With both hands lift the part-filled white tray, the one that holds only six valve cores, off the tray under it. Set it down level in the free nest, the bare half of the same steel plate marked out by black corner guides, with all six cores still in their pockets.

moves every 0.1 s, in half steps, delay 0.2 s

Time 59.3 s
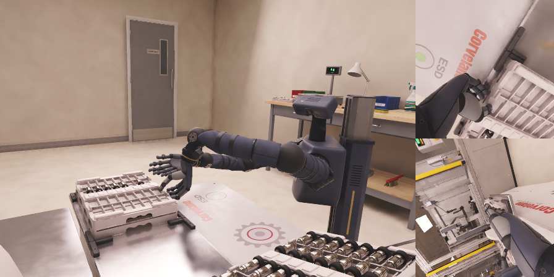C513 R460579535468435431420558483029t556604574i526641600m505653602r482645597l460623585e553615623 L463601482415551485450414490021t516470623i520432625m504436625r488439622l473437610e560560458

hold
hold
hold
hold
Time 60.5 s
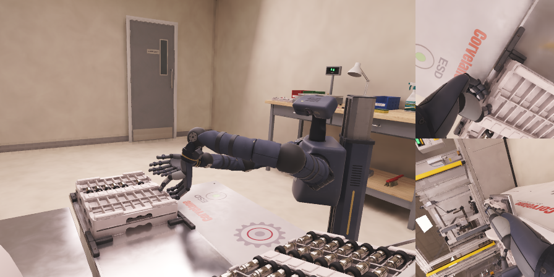C513 R460579535468435431420558483029t556604574i526641600m505653602r482645597l460623585e553615623 L463601482415551485450414490021t516470623i520432625m504436625r488439622l473437610e560560458

hold
hold
hold
hold
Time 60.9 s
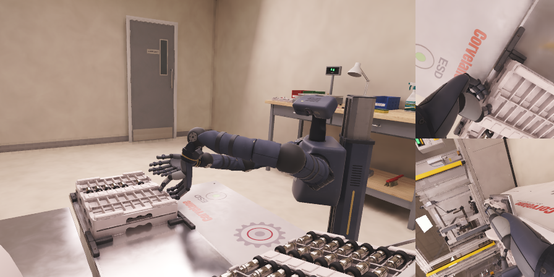C513 R460579535468435431420558483029t556604574i527641600m505653602r482645597l460623585e553615623 L463601482415551485450414490021t516470623i520432625m504436625r488439622l473437610e560560458

hold
hold
hold
hold
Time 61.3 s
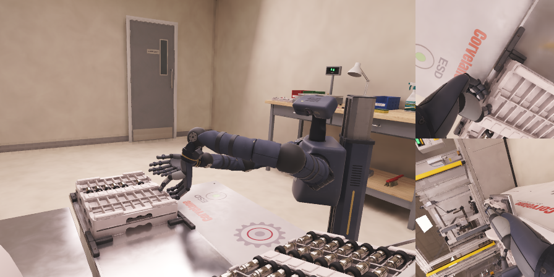C513 R460579535468435431420558483029t556604574i527641600m505653602r482645597l460623585e553615623 L463601482415551485450414490021t516470623i520432625m504436625r488439622l473437610e560560458

hold
hold
Ri500500499
hold
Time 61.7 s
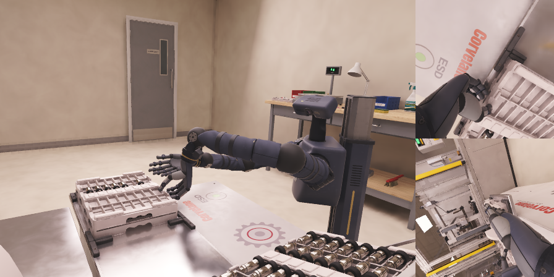C513 R460579535468435431420558483029t556604574i527641600m505653602r482645597l460623585e553615623 L463601482415551485450414490021t516470623i520432625m504436625r488439622l473437610e560560458

hold
Ri500504495
hold
hold
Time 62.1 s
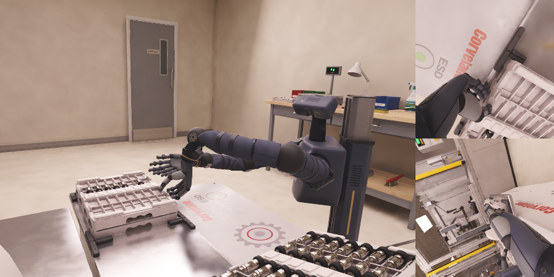C513 R460579535468435431420558483028t556604574i526639602m505653602r482645597l460623585e553615623 L463601482415551485450414490021t516470623i520432625m504436625r488439622l473437610e560560458

hold
hold
hold
hold
hold
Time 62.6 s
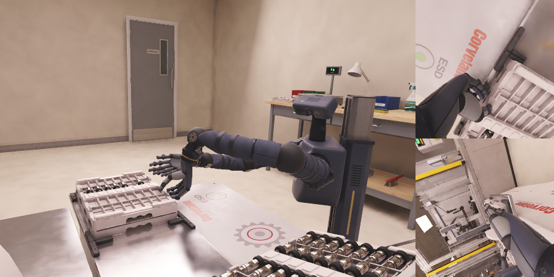C513 R460579535468435431420558483028t556604574i526640601m505653602r482645597l460623585e553615623 L463601482415551485450414490021t516470623i520432625m504436625r488439622l473437610e560560458

hold
L489504493
L496502498500500496500
L502498504501500492500i500507499
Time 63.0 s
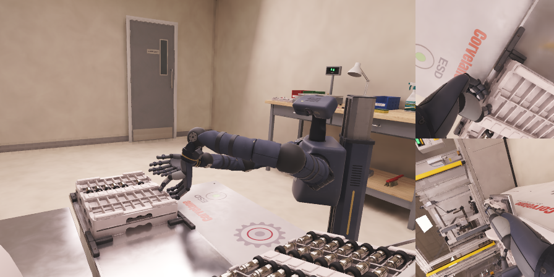C513 R460579535468435431420558483028t556604574i526641601m505653602r482645597l460623585e553615623 L463601482415551485450414490021t516470623i520432625m504436625r488439622l473437610e560560458

L504498506501502490500i500506499
L502498504501502492500t500496499m500501500r500501500l500501500
L500500502i500501500
L500502500500500498500t500496499i500501500
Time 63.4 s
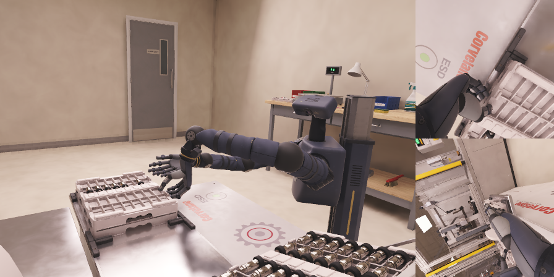C513 R460579535468436431420558483028t556604574i526641601m505653602r482645597l460623585e553615623 L464601483418555486445417490018t516470623i521437625m504436625r488439622l473437610e559559459

L500502500
Lt500495499i500501500m500501500r500501500
hold
Ll500501500
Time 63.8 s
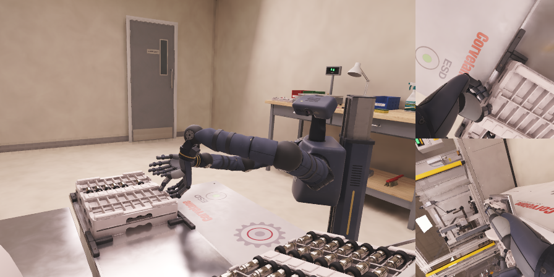C513 R460579535468436431420558483028t556604574i526641601m505653602r482645597l460623585e553615623 L464601483419557486444418490017t516470623i521439624m504437624r488440622l473438610e559559460

R500498502 Li500501500
R502498502 Lt499501501i500497501m500499501r500495500l500495500
R502498502
hold
Lt499500501
hold
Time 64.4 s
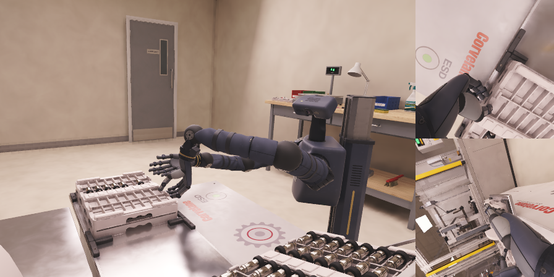C513 R460579535468436431420558483028t556604574i526641601m505653602r482645597l460623585e553615623 L464601483419557486444418490019t516471624i521437625m504437625r488437622l473435610e559559460

Lt498499500
L496500498
L494502496t500494499i500502500m500501500r500506500l500507500
L494502496498500502500t501490498i500504499m500502499
L494504496498500506500m500502499
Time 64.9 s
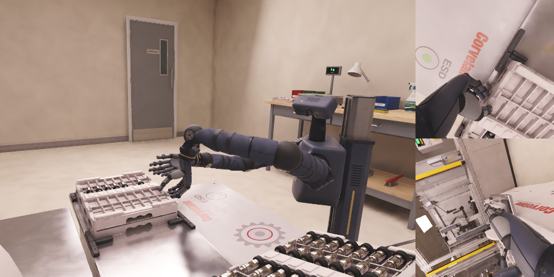C513 R460579535468436431420558483028t556604574i526641601m505653602r482645597l460623585e553615623 L464601483419557486444418490019t514471625i521436625m504437625r488436622l473434610e559559460

L496506496499500508500t501499500i500501500m500501500r500498500l500497499
L498508494499500508500t501500500
L496508494499500508500
L496506496l500499500
